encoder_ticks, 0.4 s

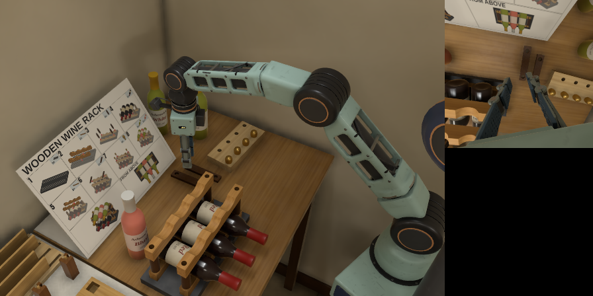R joints -23 41 -5 67 3 72 -27, 601 201 136, 0 -1 -100, 70 -71 1, 36. Torso joints 308. Base. Camera -145 724 1070, 53 -47 -71, -65 -76 0
1790,2518,1988,2806,2083,2871,1745,36,308,0,0,2048

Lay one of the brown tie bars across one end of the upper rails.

1790,2580,1946,2821,2122,2791,1928,36,308,0,0,2048
